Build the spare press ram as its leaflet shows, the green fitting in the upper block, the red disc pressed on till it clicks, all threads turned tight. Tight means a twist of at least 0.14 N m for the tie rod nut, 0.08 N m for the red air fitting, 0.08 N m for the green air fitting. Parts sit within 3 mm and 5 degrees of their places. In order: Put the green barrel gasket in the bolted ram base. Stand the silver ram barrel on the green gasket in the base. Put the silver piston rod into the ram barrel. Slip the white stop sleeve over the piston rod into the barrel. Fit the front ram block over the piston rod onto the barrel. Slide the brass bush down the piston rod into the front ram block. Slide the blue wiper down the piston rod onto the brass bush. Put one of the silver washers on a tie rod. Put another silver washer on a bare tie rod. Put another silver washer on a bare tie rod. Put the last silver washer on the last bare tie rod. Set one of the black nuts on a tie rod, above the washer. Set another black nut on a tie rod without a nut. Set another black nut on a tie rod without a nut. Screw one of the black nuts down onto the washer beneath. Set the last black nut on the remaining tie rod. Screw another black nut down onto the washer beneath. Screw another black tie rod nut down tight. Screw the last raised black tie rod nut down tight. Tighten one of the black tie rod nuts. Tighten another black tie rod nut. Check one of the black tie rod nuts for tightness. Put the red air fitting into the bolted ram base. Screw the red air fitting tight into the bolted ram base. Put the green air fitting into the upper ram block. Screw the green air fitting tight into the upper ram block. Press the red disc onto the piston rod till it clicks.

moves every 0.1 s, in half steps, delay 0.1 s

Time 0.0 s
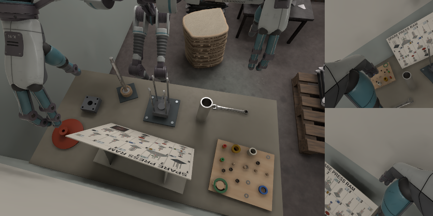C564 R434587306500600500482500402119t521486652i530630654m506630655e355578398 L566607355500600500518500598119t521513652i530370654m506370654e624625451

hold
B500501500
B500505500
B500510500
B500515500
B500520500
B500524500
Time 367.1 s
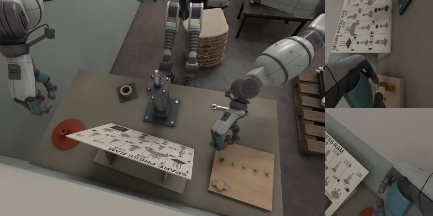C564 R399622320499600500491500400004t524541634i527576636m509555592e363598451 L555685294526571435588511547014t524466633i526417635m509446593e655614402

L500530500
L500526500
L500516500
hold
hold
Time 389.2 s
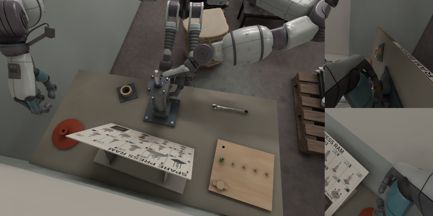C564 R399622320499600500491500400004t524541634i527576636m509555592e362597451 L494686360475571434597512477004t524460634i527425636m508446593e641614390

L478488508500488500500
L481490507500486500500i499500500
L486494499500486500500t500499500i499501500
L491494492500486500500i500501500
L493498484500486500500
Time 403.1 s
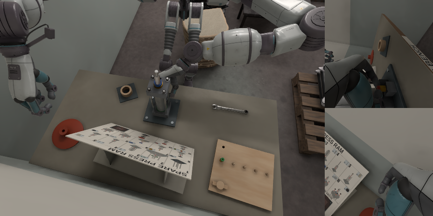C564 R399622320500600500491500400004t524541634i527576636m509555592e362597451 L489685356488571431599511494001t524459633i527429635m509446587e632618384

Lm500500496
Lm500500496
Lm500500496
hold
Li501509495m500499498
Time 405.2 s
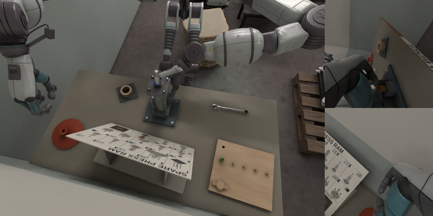C564 R399622320500600500491500400004t524541634i527576636m509555592e362597451 L489685356483571432599511487001t524459633i527429635m509445579e634617385

L500502500500530500500t502486494i503513493
L500502500502530500500t502484493i503515491
L500502502502530500500t502482492i503517490
L500502502502526500500t502481490i503519487
L498500500500516500500
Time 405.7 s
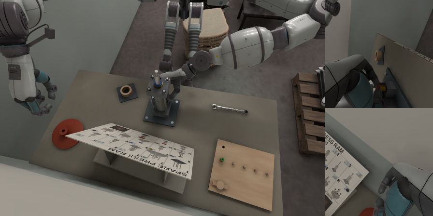C564 R399622320499600500491500400004t524541634i527576636m509555592e362597451 L489685356465571439592511461001t525458632i527429636m509444579e636606387

Lt502481491i503520487
hold
L498500502502500500500
hold
hold
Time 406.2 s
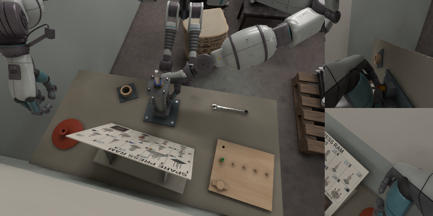C564 R399622320499600500491500400004t524541634i527576636m509555592e362597451 L488685357461571441589511455001t525457632i528429636m509444579e635600388

L500500500
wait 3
Lt501484493i503517489
L498500500t500493497i501508496
Lt500501500i499500500
Li500499500
L498502500t500501500
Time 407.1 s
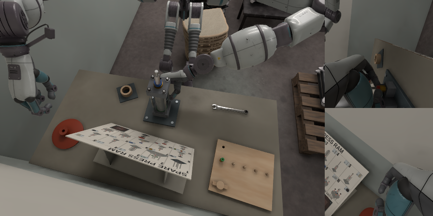C564 R399622320499600500491500400004t524541634i527576636m509555592e362597451 L488685357461571441589511455002t525458632i527429636m509444579e634600388

Lt500501500i501499500
Lt500502500i500498500
Lt500506500i499493499m500501503
Lt499507501m500502508
Lt500504501i499496499m500502509
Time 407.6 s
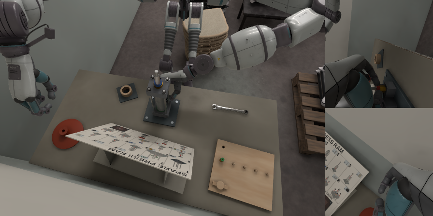C564 R399622320500600500491500400004t524541634i527576636m509555592e362597451 L488685357461571442589512455007t525462632i527425636m509444579e634600387

Lt499500501m500501509
Lt500497500m500500506
Lm500499504
hold
Lm500500501
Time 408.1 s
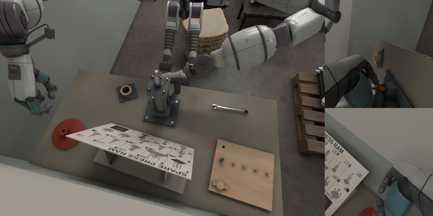C564 R399622320500600500491500400004t524541634i527576636m509555592e362597451 L488685357461571442589512455010t524464633i526421635m509446592e634600387

hold
hold
L498500502500478500500e511546496
L498500502500454498500
L500500500500442500500
L500498498498444502500t500499500i500502500
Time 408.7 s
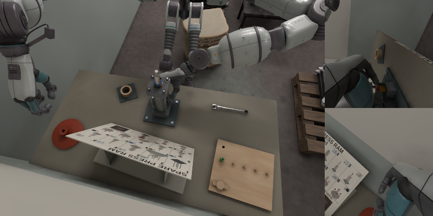C564 R399622320499600500491500400004t524541634i527576636m509555592e362597451 L488685356474572436596511474009t524463633i526421635m509446593e635608386

L500498500498464502500t500496500i500505500
hold
Lt500496500i501505500
L500500502498500500500t500502500i501505500
Li501505500
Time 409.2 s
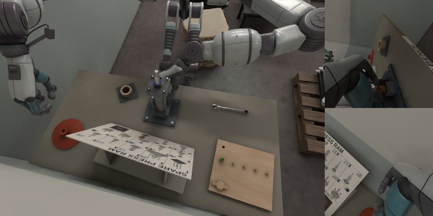C564 R399622320499600500491500400004t524541634i527576636m509555592e362597451 L489685356488572431599511494003t524460633i527427635m509446593e633620384

Lt500497498i500503498
Lt501490496i501508495m500500497
Lt501489496m500501496
Li501507496m500500496
Lt501492497i501507497m500500496
